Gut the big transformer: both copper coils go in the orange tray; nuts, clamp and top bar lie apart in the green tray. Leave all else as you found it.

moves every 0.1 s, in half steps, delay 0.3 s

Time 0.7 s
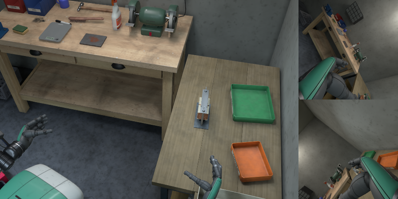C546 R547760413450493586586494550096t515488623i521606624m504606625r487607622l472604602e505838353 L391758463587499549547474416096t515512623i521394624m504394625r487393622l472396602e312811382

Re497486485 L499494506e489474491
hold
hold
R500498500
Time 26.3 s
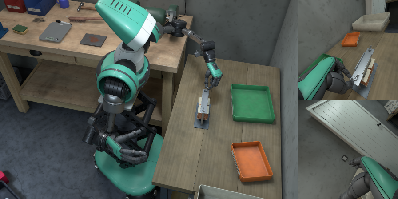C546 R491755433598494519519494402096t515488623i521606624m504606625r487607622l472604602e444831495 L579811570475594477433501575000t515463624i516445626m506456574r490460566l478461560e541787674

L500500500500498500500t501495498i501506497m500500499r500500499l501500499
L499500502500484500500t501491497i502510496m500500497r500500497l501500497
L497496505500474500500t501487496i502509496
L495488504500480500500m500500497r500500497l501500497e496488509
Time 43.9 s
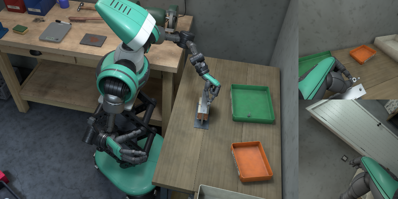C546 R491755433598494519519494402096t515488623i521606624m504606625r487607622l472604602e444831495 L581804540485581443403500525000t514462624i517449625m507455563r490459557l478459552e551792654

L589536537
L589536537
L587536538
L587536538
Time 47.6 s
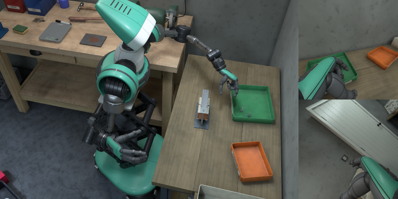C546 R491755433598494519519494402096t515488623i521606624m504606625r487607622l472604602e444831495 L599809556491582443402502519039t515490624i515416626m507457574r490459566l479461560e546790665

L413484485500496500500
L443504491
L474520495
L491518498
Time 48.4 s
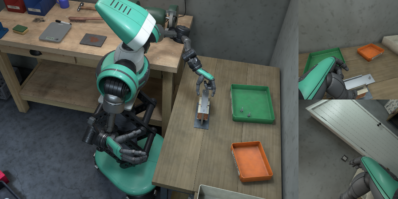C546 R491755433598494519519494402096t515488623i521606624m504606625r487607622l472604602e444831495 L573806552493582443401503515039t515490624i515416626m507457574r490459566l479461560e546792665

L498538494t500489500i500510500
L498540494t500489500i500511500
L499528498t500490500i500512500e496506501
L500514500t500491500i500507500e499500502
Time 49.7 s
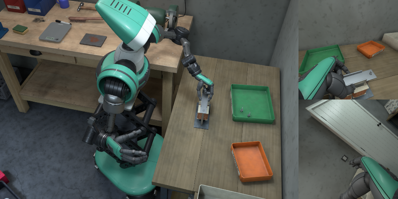C546 R491755433598494519519494402096t515488623i521606624m504606625r487607622l472604602e444831495 L572815551493582443401503516015t515475624i516432626m507457571r490459563l479461557e544795665

hold
Li502524492m500500497r500499497l500500498
hold
L498496501
Lm500499498r500499498l500499499
hold
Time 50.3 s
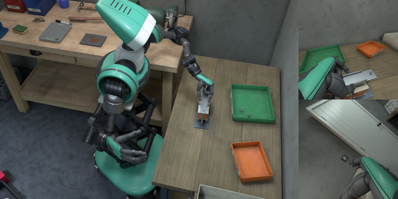C546 R491755433598494519519494402096t515488623i521606624m504606625r487607622l472604602e444831495 L572815551493582443401503515015t516475624i516432626m507457566r490459558l479460553e544795665

hold
L500488500m500499499r499499499l500499499
L500478500
L498472501
L501466502
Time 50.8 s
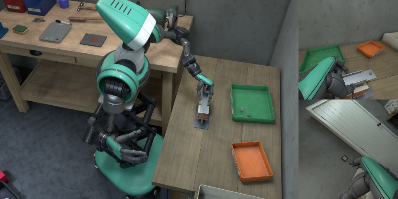C546 R491755433598494519519494402096t515488623i521606624m504606625r487607622l472604602e444831495 L572814551493582443401503515016t515475624i515432626m507456564r490458556l478459552e544795665

L516454504
L536450509501498498500
L562476514
L586504517500498500500
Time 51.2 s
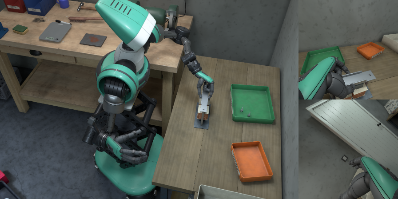C546 R491755433598494519519494402096t515488623i521606624m504606625r487607622l472604602e444831495 L573808551493582443401503516016t515475624i515432626m507455563r490457556l478458551e546792664

L599522520e498494507
L600526522498496501500e501494502
L600526522
L597528520499498498500
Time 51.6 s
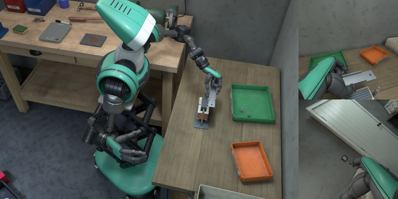C546 R491755433598494519519494402096t515488623i521606624m504606625r487607622l472604602e444831495 L588805554494582444401503514016t515475624i515432626m507455563r490457556l478458551e547790665

L599526518499496498500
L599526520
L599528520
L597528520499496498500
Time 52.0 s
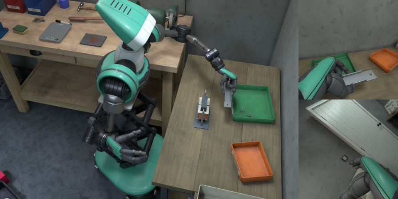C546 R491755433598494519519494402096t515488623i521606624m504606625r487607622l472604602e444831495 L609811558495582443401503513016t515475624i515432626m507455563r490457556l478458551e548790662

L597526520
L597526519e524492452
L597534519502496499500e524490443
L590542518
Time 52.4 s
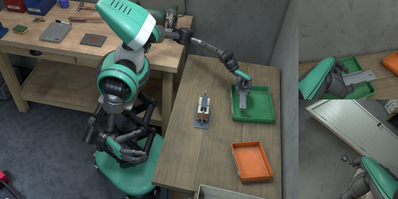C546 R491755433598494519519494402096t515488623i521606624m504606625r487607622l472604602e444831495 L631817563496582443401503511016t515475624i515432626m507455563r490457556l478458551e552791654

L572562513
L552576508499498498500
L528576505
L511560501
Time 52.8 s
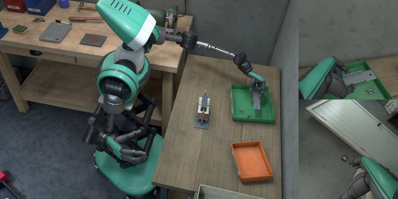C546 R491755433598494519519494402096t515488623i521606624m504606625r487607622l472604602e444831495 L651825567497582443400503509016t515475624i515432626m507455563r490457556l478458551e556790641

L502540499
L500522500
hold
hold
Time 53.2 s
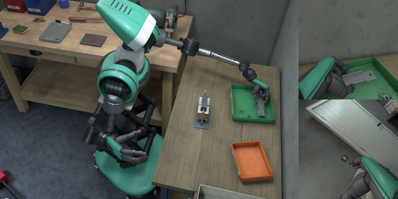C546 R491755433598494519519494402096t515488623i521606624m504606625r487607622l472604602e444831495 L656840568498582443400503509016t515475624i515432626m507455563r490457556l478458551e556793632

hold
Lt501488498i501513497
L500496500t500499500i500501500
L500494500t500501500i500499500
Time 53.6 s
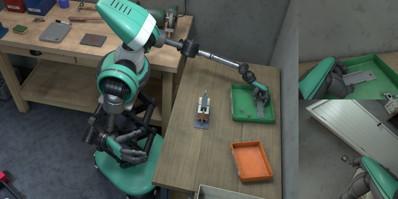C546 R491755433598494519519494402096t515488623i521606624m504606625r487607622l472604602e444831495 L656842568498582443400503508016t515475624i515432626m507455563r490457556l478458551e556793631

L500492500t501501500i501498500
L498484501t501501500i501498500
L498474501t500502500i500498500
L494454500t500508500i500492500m500501504r500501504l500501503
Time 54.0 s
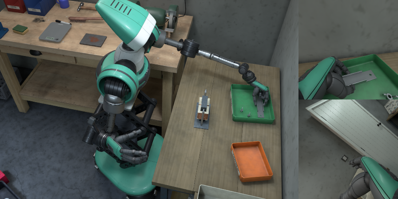C546 R491755433598494519519494402096t515488623i521606624m504606625r487607622l472604602e444831495 L656841568498582443400504508019t514477625i515430626m507455563r490457556l478458551e556793632

L487434497502500499500t500512500i500488500m500501506
L467422495503500497500t501511500i500488500m500500506r500502507l501502506e498480559
L443420491503500497500m500500506
L421436487505500496500t500503500m500501505r500500504l500500503
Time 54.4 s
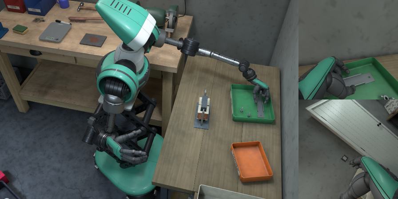C546 R491755433598494519519494402096t515488623i521606624m504606625r487607622l472604602e444831495 L655834568498582443400504508027t515482625i515425626m507456565r490458558l478459552e556791637

L408456482507500496500r500500502l500500502
L401472480507500494500m499500502r500500502
L398478479507502494500
L397480479507502496500m500500501r500500501l501500501
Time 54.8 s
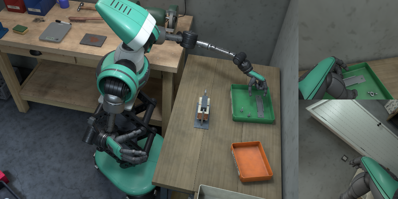C546 R491755434598494519519494402096t515488623i521606624m504606625r487607622l472604602e444831495 L642819565501584446401507508040t515491625i515415626m507457573r490459564l478460557e554789651

L397482479507502496500r500500501e487496529
L397482479507500496500
L397480479507500496500
L397482479507502496500
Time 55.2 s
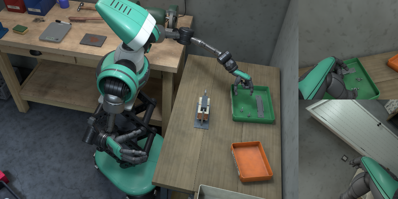C546 R491755433598494519519494402096t515488623i521606624m504606625r487607622l472604602e444831495 L621814561506587450401511508040t515491625i515415626m506457574r490459565l479461559e550789660

L398482479507502496500
L398482479507502494500e506500490
L398482479507500494500e511500480
L401486480509500495500e513504471
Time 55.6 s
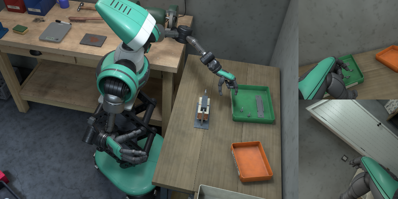C546 R491755433598494519519494402096t515488623i521606624m504606625r487607622l472604602e444831495 L599810557509589455402515509040t515491625i515415626m506457574r490459566l479461559e549790661

L410492482507502496500e512508468
L440508486506502498500
L473524493
L493520498
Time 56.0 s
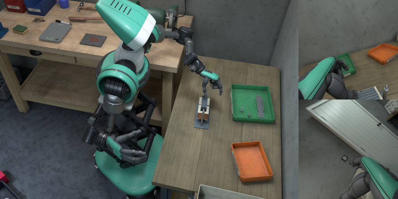C546 R491755433598494519519494402096t515488623i521606624m504606625r487607622l472604602e444831495 L578806553514590459402519509040t515491625i515415626m506457574r490459566l479461559e551791657

L498508501500500500500
hold
hold
L501524498t500498500
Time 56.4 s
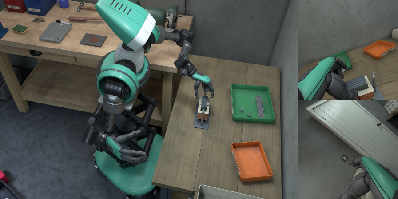C546 R491755433598494519519494402096t515488623i521606624m504606625r487607622l472604602e444831495 L572810551514591461402519510040t515491625i515415626m506457574r490459566l479461559e551793655

L503546495t500493500i500506500
L503548495t500489500i500509500
L501536498t500490500i500509500
L500518500t500490500i500511500
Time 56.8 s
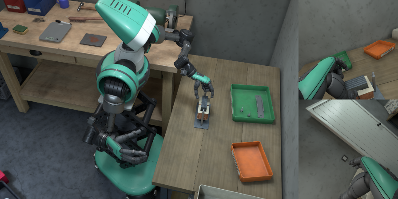C546 R491755433598494519519494402096t515488623i521606624m504606625r487607622l472604602e444831495 L572813551514591461402519510039t515490625i515415626m506457574r490459566l479461559e550795655

Lt500491500i500514500
Lt500490500i500508500
Lt500496499i500508499
Lt500494498i501511497
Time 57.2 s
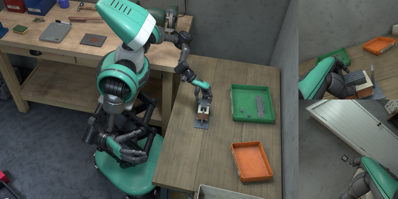C546 R491755433598494519519494402096t515488623i521606624m504606625r487607622l472604602e444831495 L572820550514591461402519510020t515478625i515428626m506457574r490459566l479461559e548797656

Lt502481494i504524492m500500497r500500498l500500498
Lt503468488i506534485r500500497
Lt504465486i507536483m500500497l501500497
Lm500500497r500500497
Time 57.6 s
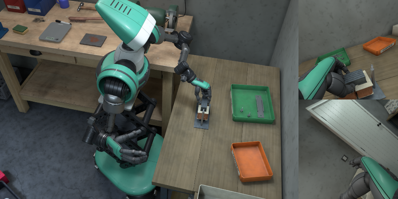C546 R491755433598494519519494402096t515488623i521606624m504606625r487607622l472604602e444831495 L572820550514591461402519510014t515475624i515434626m506457574r490459566l479461559e548797656

Lm500500497r500500497l501499498
L500496500m500500497l500500498
L500484500m500500497r500500497l500500498
L500466500e510484497
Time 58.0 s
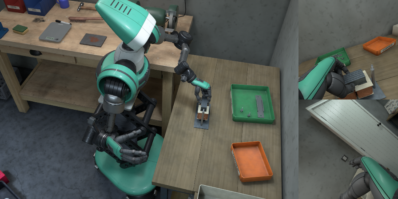C546 R491755433598494519519494402096t515488623i521606624m504606625r487607622l472604602e444831495 L572820551514591461402519510013t515473624i515435626m507457570r490460562l479460556e548797656

L507436502m500500497r500499497l500499498e517470495
L517414510e518464499
L541418522m500500497r500499498l500499498e511464511
L567440533500498500500e501466527
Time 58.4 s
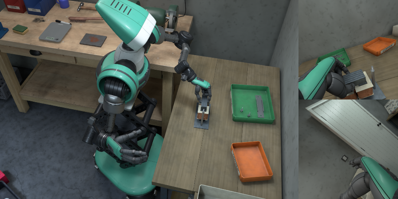C546 R491755433598494519519494402096t515488623i521606624m504606625r487607622l472604602e444831495 L573816550514591461402519510013t515474624i515435626m507456567r490460559l479460554e550794655

L586476540500496500500e491478536
L591506543m500498499r500499499l500499499e484490538
L591528543500496500500e481498536
L591534541499496498500e483500528
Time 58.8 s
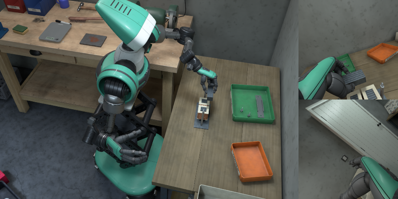C546 R491755433598494519519494402096t515488623i521606624m504606625r487607622l472604602e444831495 L584801555514591461402519509013t515474624i515436626m507456563r490459557l478459552e551787660

L589538542499496498500e486502523
L587540542e490504515
L589540542500496500500e494504508
L589540542e498504501
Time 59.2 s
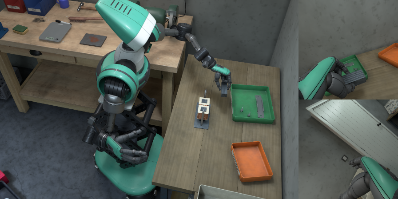C546 R491755433598494519519494402096t515488623i521606624m504606625r487607622l472604602e444831495 L603808565515591462402519507014t515474624i515436626m507455562r490458556l478458551e547787666

L586544538499496498500e501506496
L579552536
L564566530
L546580522499498498500
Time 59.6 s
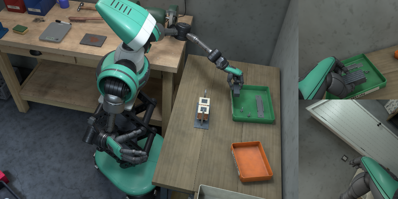C546 R491755433598494519519494402096t515488623i521606624m504606625r487607622l472604602e444831495 L623817574516591462402519505014t515474624i515436626m507455562r490458556l478458551e547788666

L524578510
L507562504500498500500
L499540498
L498520499
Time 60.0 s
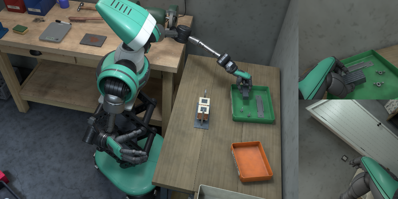C546 R491755433598494519519494402096t515488623i521606624m504606625r487607622l472604602e444831495 L636832580517591462402519503014t515474624i515436626m507455562r490458556l478458551e547793663

L498506499i506534484r499499499
hold
hold
hold
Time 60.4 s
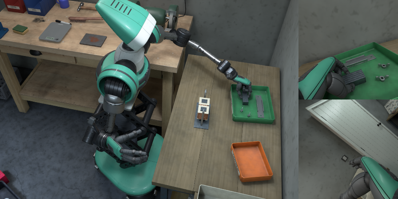C546 R491755433598494519519494402096t515488623i521606624m504606625r487607622l472604602e444831495 L636841580517591462402519503014t515474624i515436626m507455562r490458556l478458551e546796661

R509502502495498504500t500503501i500498501m500499500r500498500l500499501 L498496501t502482495i501518494
R522504504488496508500t500513503i500494502m500496500 Lt501500500i499500500
R540508508479494514500t500504501i500498501m500499500 L498494501t501501500i500499500
R555512510472492520500t500497499i500501500m500499500 L498490501t501501500i501498500
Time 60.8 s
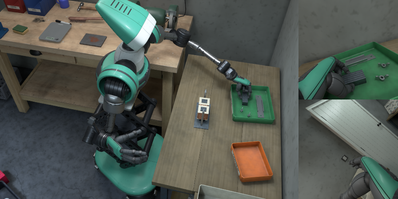C546 R491755433598494519519494402096t515488623i521606624m504606625r487607622l472604602e444831495 L636841580517591462402519502014t514474624i517435626m507455563r489457556l478458551e546796661

R565516511469492521500t500493498 L498486501t500501500i501499500
R574520512469492521500t500496499 L498478501t500502500i500499500e504486505
R583522514469492521500 L499464502499500498500t500506500i500493500m500501504r500502504l501502503e505480509
R592524518471492521500 L499448502499502498500t500511499i499488499m500502507r500501503l500501503
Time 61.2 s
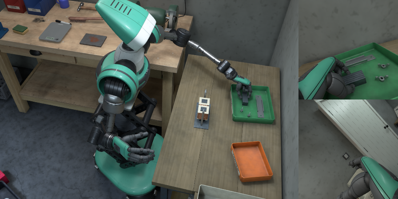C546 R501758435597509524525480405096t515492624i521603625m504604625r488605622l472603603e444830493 L636839580517591462402520502018t514476625i516432626m507455563r489457556l478458551e546795662

R598526524472494518500 L491428505500508492500t500511500i499488499m500502507r500502507l501502506
R604526529474494518500 L483414507500516485500t501507500m499501507r500500504l500501504
R603526533478494517500 L478418510498520480500l500500503
R600526538479496514500 L476430509498522478500r500500502l500500502
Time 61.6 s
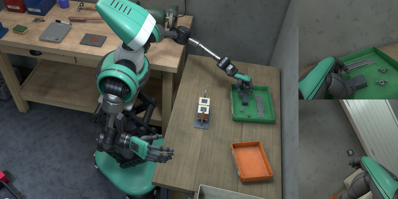C546 R520763439592530526536464414096t515489624i521604625m504604625r488605622l472603603e444828489 L636830580518590461402521504029t514484624i516423626m507456568r490459559l478459553e546791665

R597526550481496514500 L472446510498524478500m500499502
R592522561482496511500 L472456510497526476500r500500502
R589520566484496511500 L474464511497526476500m500500501r500500502l501500501
R588520569484496511500 L476468511498524478500t500499500
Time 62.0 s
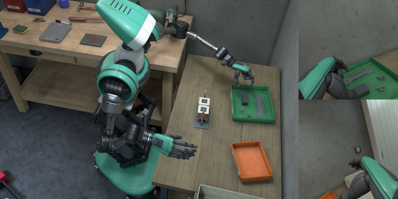C546 R542770447586545523545454423096t515490624i521604625m504604625r488605622l472603603e447826484 L631813582526587457408536518036t515489624i515418625m506457573r490459563l478460558e542786674

R587520571484496511500 L479478508497518482500
R583522574484496511500 L485486504496514487500r500501501
R571522582486496510500 L492492502
R557520592486496510500 L499498502499502498500
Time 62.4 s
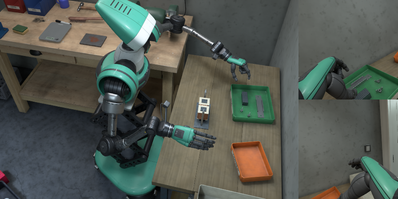C546 R561775461581555520551449431096t515490624i521604625m504604625r488605622l472603603e454824480 L626805584533581451421551533036t515489624i515418625m506457574r490459565l479460559e537782681

R547518601484496511500 Ll500501501
R544518604484496511500 L500500500
R542520605484496511500
R538520604482494511500
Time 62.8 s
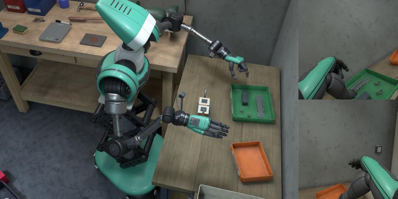C546 R575780479576563516558446439096t515490624i521604625m504604625r488605622l472603603e466824479 L625804584534579449425555535036t515488624i515418625m506457574r490460566l479460559e536781682

R524522608481494514500
R510524609480494516500
R498526611478492517500
R491528608474490518500
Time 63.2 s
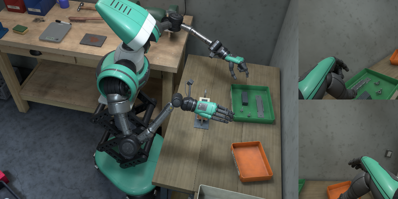C546 R584785502570571509564444448096t515490624i521604625m504604625r488605622l472603603e480824484 L625804584534579449425555535036t515488624i515418625m506457574r490460566l478461560e536781682

R482530599472490520500
R474530586471492521500
R468532571469490521500
R465532560469490523500
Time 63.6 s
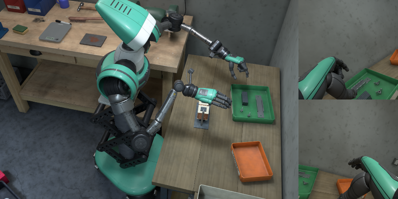C546 R583791525560580499574444462096t515490624i521604625m504604625r488605622l472603603e490823492 L625804584534579449425555535036t515488624i515418625m506457574r490460566l478461560e536781682

R463534546471490523500
R466538534471490521500
R474560524472492520500e501498496
R482578516476494519500e487504489
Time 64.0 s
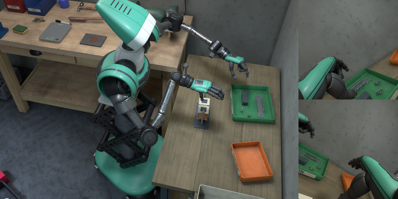C546 R575798539547587482584450479096t515490624i521604625m504604625r488605622l472603603e496822496 L625804584534579449425555535036t515488624i515418625m506457574r490460566l478461560e536781682

R490570509485496513500e481508491
R497548503491496507500
R498524501
hold
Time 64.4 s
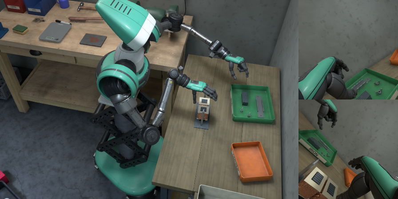C546 R569812544536587468591460493096t515490624i521604625m504604625r488605622l472603603e495823495 L625804584534579449425555535036t515488624i515418625m506457574r490460566l478461560e536781682

R500500500
hold
R500504500t500505501i500495501m500497500r500497500
R499528498t500511501i500490501m500492500r500492500l500495502
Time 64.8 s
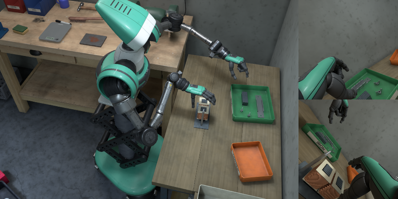C546 R569816544535587466592461495096t515490624i521604625m504604625r488605622l472603603e493823494 L625804584534579449425555535036t515488624i515418625m506457574r490460566l478461560e536781682

R501556496t500514500i500487500m500488500r500488500l500493504
R501562496t500511500i500490500m500488500r500488500
R499552498t500510500i500490500m500488500r500488500l501495503
R499532498t500512500i500489500m500488500r500488500l501493503
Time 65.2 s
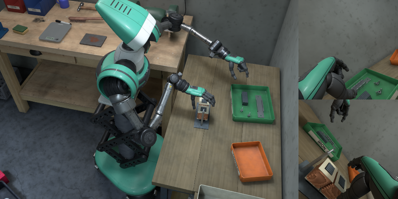C546 R569823543535587466592461495080t515500625i521594626m504596625r488597622l472599605e490824493 L625804584534579449425555535036t515488624i515418625m506457574r490460566l478461560e536781682

R500516500t500511500i500490500m500488500r500488500l501490503
R500506500t500505500i500499500m500501500r500499500l500492501
R498504501t501517498i500495500m500499499r500498500
Rt503530495i500489499m500496499r500497500
